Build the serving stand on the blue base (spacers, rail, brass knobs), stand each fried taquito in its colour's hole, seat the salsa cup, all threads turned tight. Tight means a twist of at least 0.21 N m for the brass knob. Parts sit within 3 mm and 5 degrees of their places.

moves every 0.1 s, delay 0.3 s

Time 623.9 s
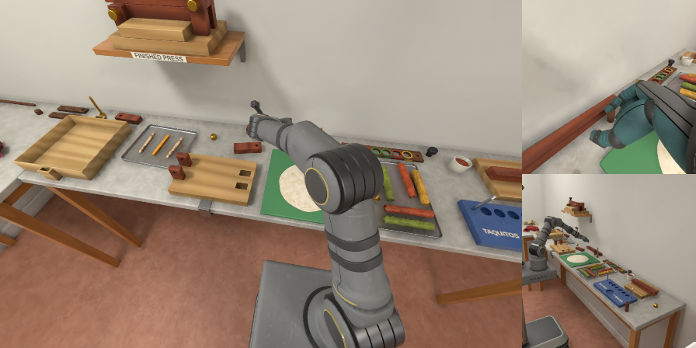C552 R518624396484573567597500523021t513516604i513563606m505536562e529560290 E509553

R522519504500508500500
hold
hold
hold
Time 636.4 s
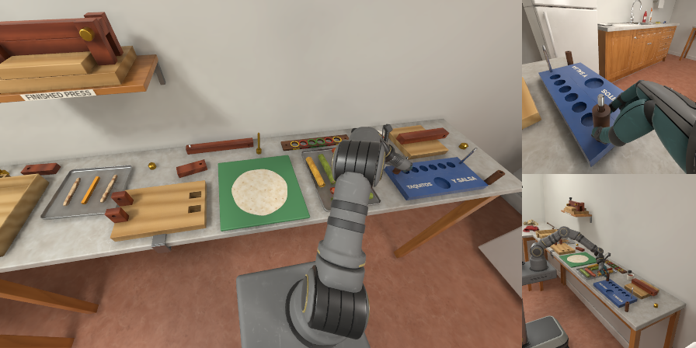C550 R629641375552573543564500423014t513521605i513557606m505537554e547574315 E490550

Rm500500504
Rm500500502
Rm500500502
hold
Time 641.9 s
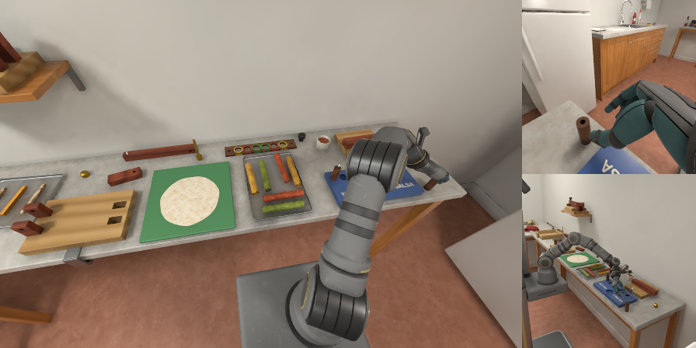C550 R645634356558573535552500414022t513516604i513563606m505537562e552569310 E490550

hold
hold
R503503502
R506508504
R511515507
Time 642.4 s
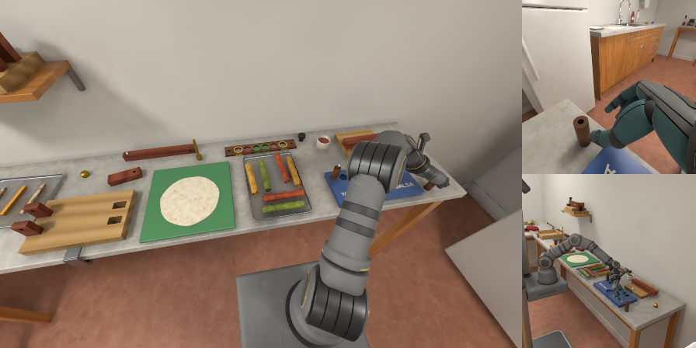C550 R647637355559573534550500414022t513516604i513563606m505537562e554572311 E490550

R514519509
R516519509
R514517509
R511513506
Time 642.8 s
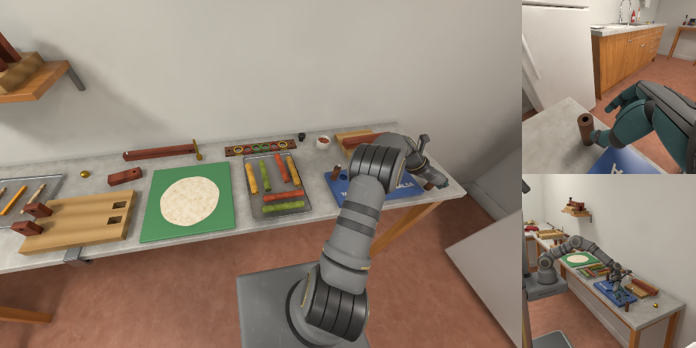C550 R650640357559573534550500414022t513516604i513563606m505537562e555575312 E490550

R506508504
hold
R501501501
hold
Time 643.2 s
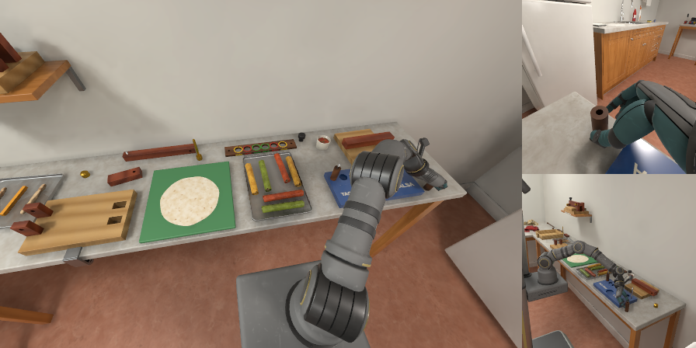C550 R655646359559573534550500414022t513516604i513563606m505537562e560583315 E490550

R500500500t500503500i500496500
Rt500506500i500494500
Ri500493500
Rt500505500i500493500
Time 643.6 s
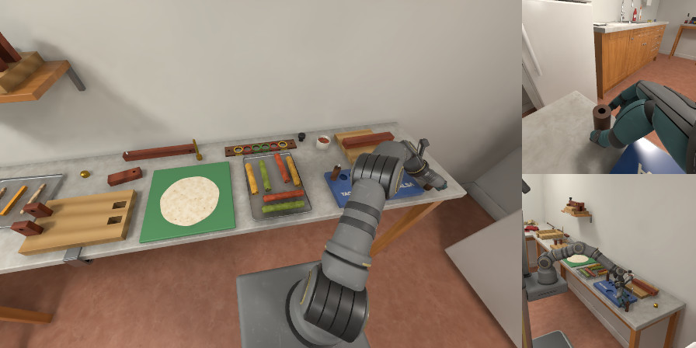C550 R655647360559573534551500414022t513516604i513563606m505537562e561584315 E490550

Rt500504500i500493500
Rt500504500i501493500
Rt500503499i501495498
Rt500509498i501491497m500500498
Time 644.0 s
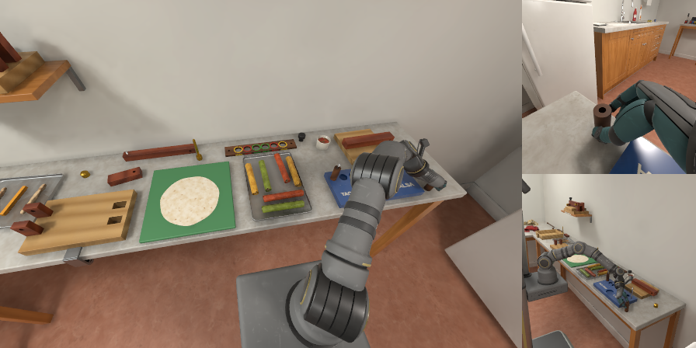C550 R655647360559573534551500414012t513522605i513556606m505537562e561584315 E490550

Rt501514496i502487495m500500497
hold
Rt501515496i502486496m500500497
hold
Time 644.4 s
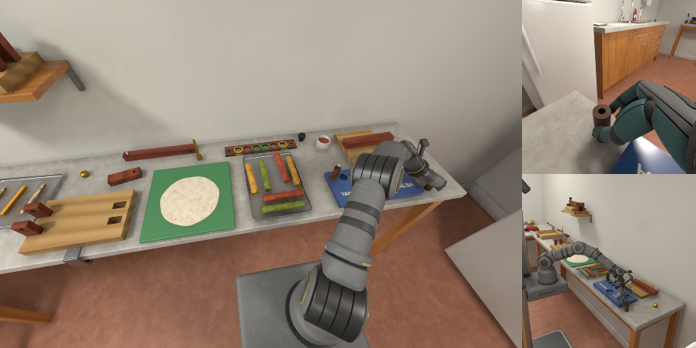C550 R655647360559573534551500414010t513522605i513553606m505537561e561584315 E490550

Rt502514496i502486495m500500497
hold
hold
R500495500m500500498
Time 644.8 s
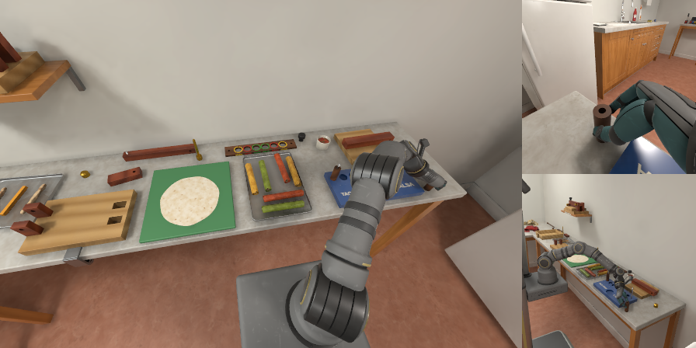C550 R655647360559573534551500414009t512523604i513553606m506537558e561584315 E490550

R500489500
R499480501
R497472503500499500500m500500498
R491463508500497500500
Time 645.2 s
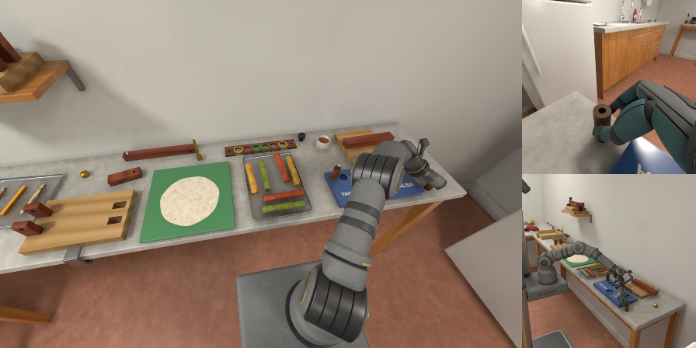C550 R655646360559573534551500414009t513523604i513553605m506537555e561584315 E490550

R485457513500494500500
R480456518500492500500
R476457522500490500500
R472462526500489500500
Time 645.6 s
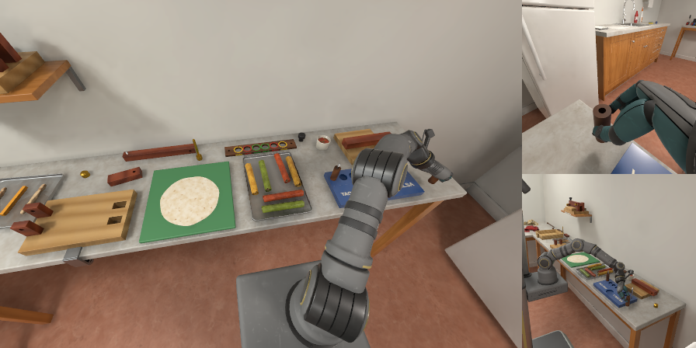C550 R653636361558573536553500415009t513523604i513553605m506537553e559579314 E490550

R469468529500487500500
R469479530500487500500e489487493
R471489527500488500500
R481496518
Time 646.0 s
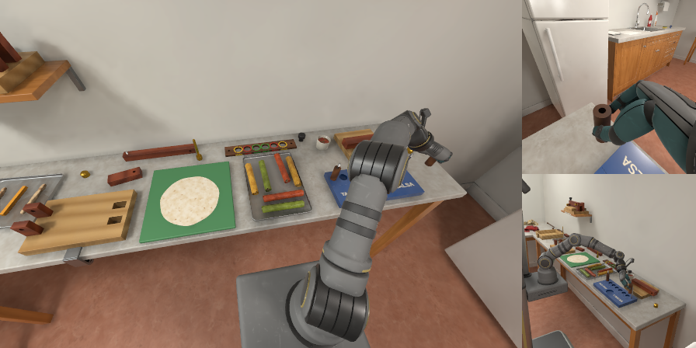C550 R644621370553573543563500422009t513523604i513553605m506537553e554571310 E490550

R491499509500496500500
hold
R500500500
hold
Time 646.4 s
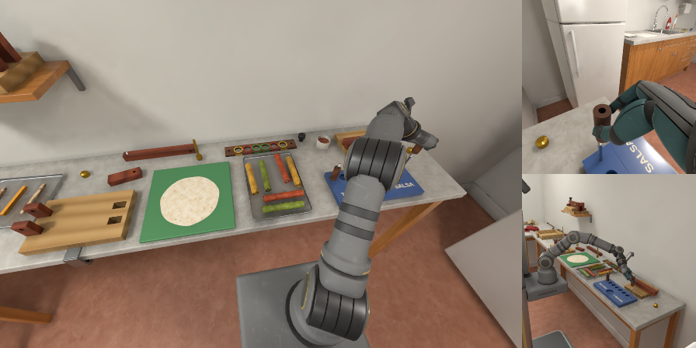C550 R635617378547573549572500431009t513523604i513553605m506537553e550567308 E490550

R500500500
R502502500
R504505501500500501500
R504508501
R502509501
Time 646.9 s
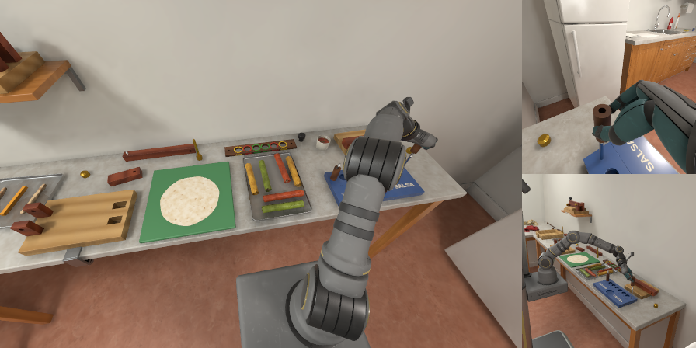C550 R635617379547573549573500431009t513523604i513553605m506537553e550567308 E490550

R500508500500500501500
R500506500
hold
R500502500
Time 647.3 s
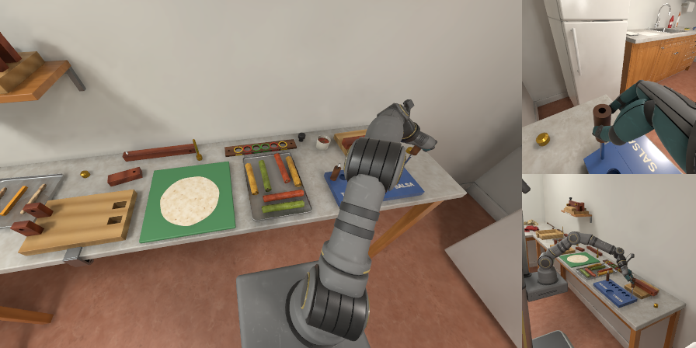C550 R636620379546574549573501431009t513523604i513553605m506537553e551569309 E490550

hold
hold
hold
R500503501
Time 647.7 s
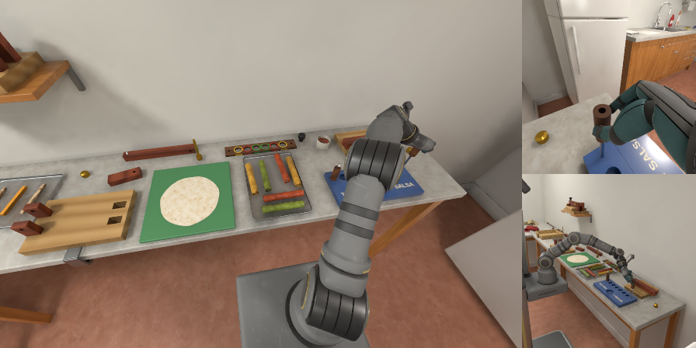C550 R636621379546574549573501431009t513523604i513553605m506537553e551569310 E490550

R500508501
R500515500
R499521500
R499526500500500499500
R500528500
R501528500
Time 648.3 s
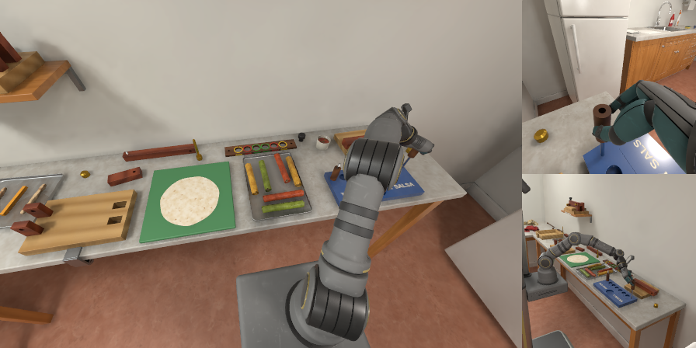C550 R636624379546574549573501431009t513523604i513553605m506537553e551570310 E490550

R500526500
R499522500
R499516500
R500511500
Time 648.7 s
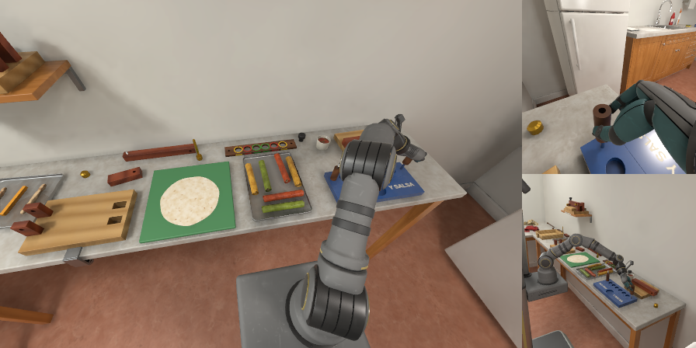C550 R636633379546574549573500431009t513523604i513553605m506537553e551573313 E490550

R500507500
hold
Rt501511497i501490497m500501499
Rt500504499i500497499m500501500
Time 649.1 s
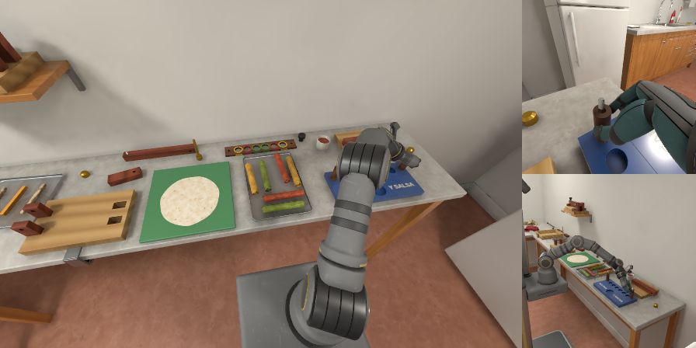C550 R636640379546574549573500431009t513523604i513553605m506537553e551576315 E490550

Rt500499500i500501500m500499500
Rt500499500i500501500m500499501
Rt500498500i500501500
Rt500498500i500502500
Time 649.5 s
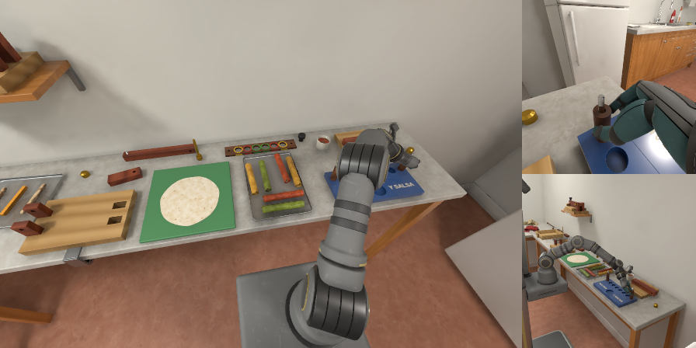C550 R636641379546574550573501431011t513522604i513554606m506538553e551576315 E490550

Rt500494500i500507500m500500501
Rt500496500i500506500m500500505
Rt500498500
Rm500500505
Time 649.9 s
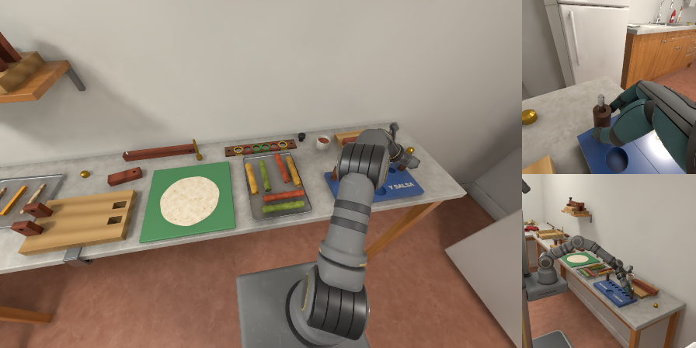C550 R636641379546574549573501431014t513520605i513556606m506537554e551576315 E490550

Rm500500504
hold
Rm499500502
hold
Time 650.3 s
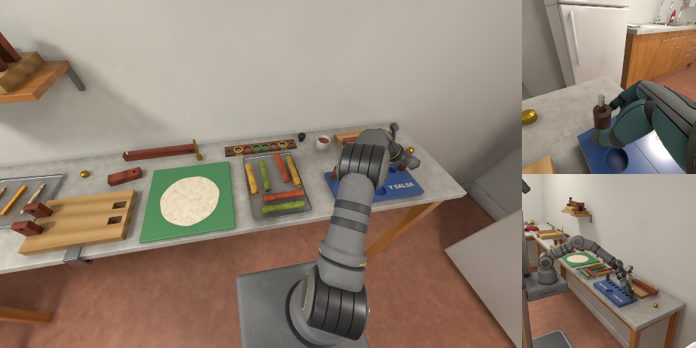C550 R636641379546574549573501431019t513517605i513561606m506537559e551576315 E490550

Rm500500501
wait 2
R499498499
R497495497
R494489493
R490484489
R488481488
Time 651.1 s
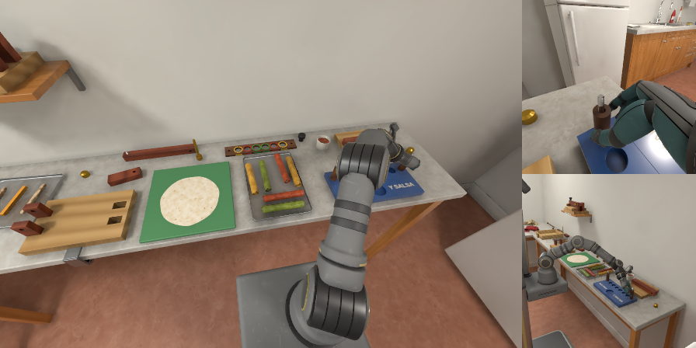C550 R636641378546574549573501431019t513517605i513562606m505536562e550576315 E490550

R488481488
R491485490
R494490493
R497495497
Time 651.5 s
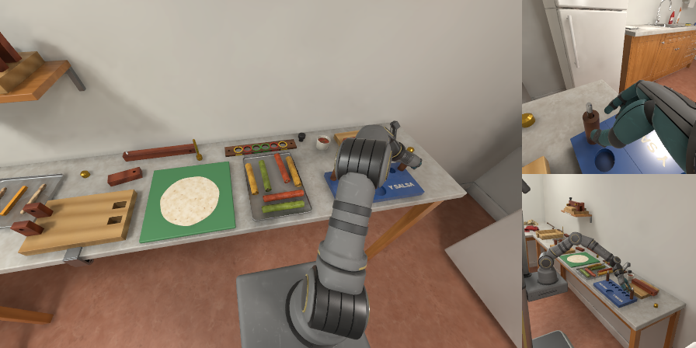C550 R632635375546573550573501431019t513517605i513562606m506536562e548571312 E490550

hold
hold
hold
Ri500501500m500500501
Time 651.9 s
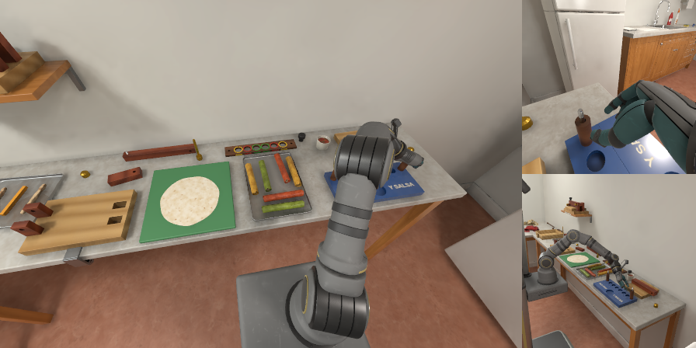C550 R630632373546573550573501431019t513517605i513562606m505536562e545567309 E490550

R500500500t500494501i501508501m499501510
Rt500484501i502515501m498508527
Rt500477499i502522499m497532539
Rt500479498i504519498m499550531
Rt500486498i504512498m500544515
Rm501522502
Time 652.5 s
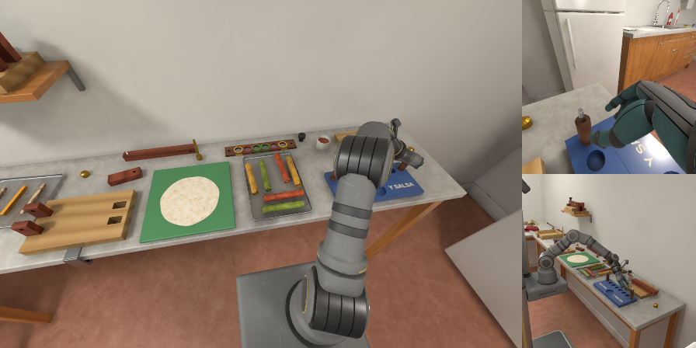C550 R630632373546574549573500431030t513511606i514570607m505537574e545567309 E490550

Rm500509499
hold
Rm500503500
hold
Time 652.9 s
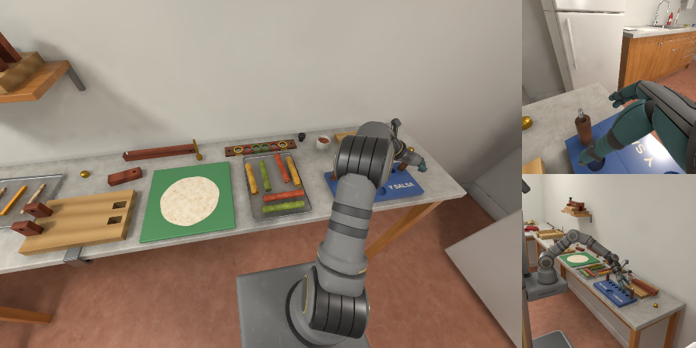C550 R630632373546574549573501431081t513490603i518588605m503586606e545567309 E490550

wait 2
R495499502499497501500t500509501i500495501m500495500
R489499504499494501500i500495501
R478498507497488502500i500496500m500495500
R470497509496483503500t500503500i500500499m500495500e494484484
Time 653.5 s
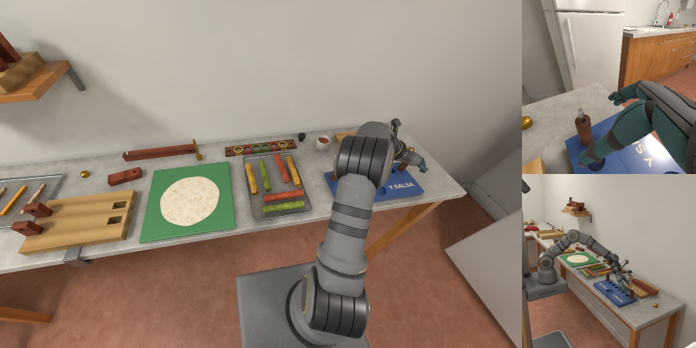C550 R630632373546574549573500431081t513490603i518588605m503590605e545567309 E490550

R465496511495480504500i500502498m500495500
R463496512495479504500i500503498
R462497513494478503500i500504498
R462498513494478502500i500504498
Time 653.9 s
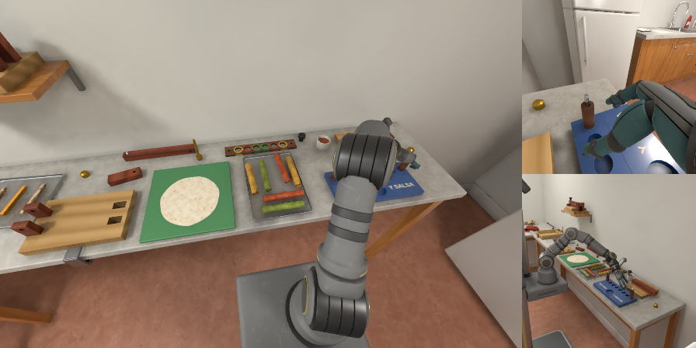C550 R622631375536577553583500444070t513499604i518579607m503583605e543563306 E490550

R462499513494478502500t500504501i500506499m500499500
R462499513494478502500t499500500i500506498
R462499513493478502500t500499500i500502499
R462499513493478501500i500498499
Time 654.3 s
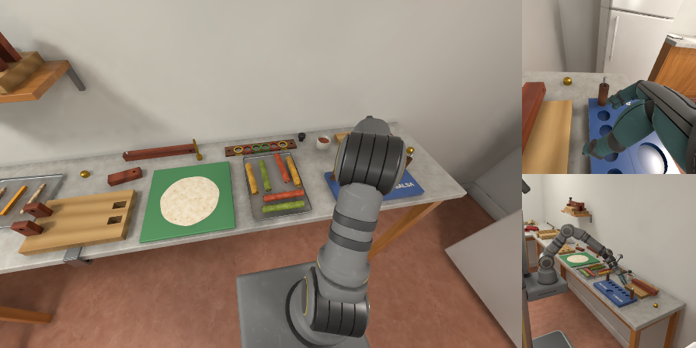C550 R608631380519581555595500468068t513499604i518579607m503580605e541558300 E490550

R463500513494479501500t500499500i500496500
R463500513494479500500
R462500514494478500500i500499500
R461500514493478500500
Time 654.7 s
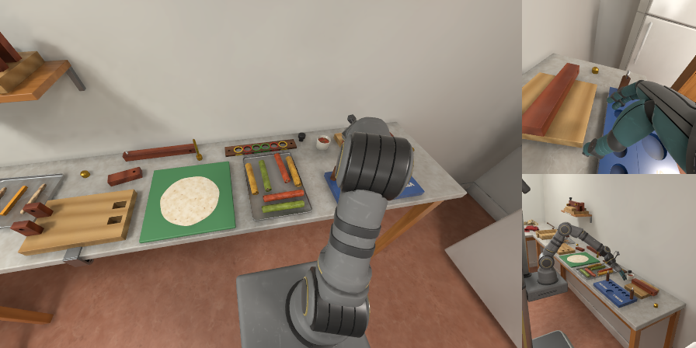C550 R593630384503586551600500495069t513499605i518581606m503580605e540555296 E490550

R462500514493478499500
R462499514494478498500
R462499514494478498500
R461500514494478498500
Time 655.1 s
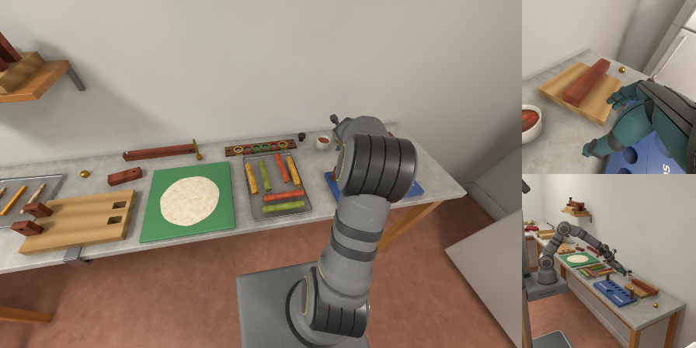C550 R579631389490590543598500522068t513499605i518579606m503580605e539554294 E490550

R461500514494479498500
R461500514495478497500
R461500514495478497500
R461501514495478496500
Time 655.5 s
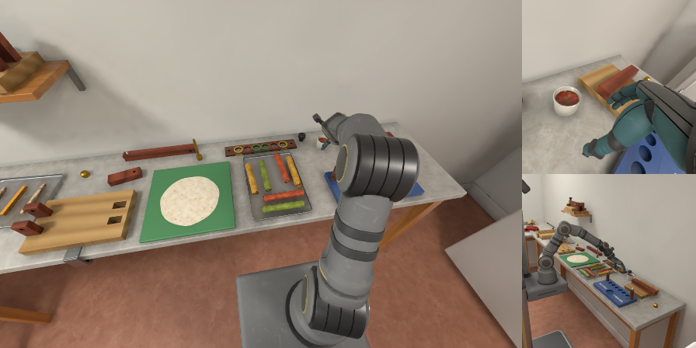C550 R565631393483593532588500547068t513499605i518579606m503580605e539554294 E490550

R461500514496479496500
R461500514496479496500
R460500513496478496500e505507511
R460500514496478495500e505509512
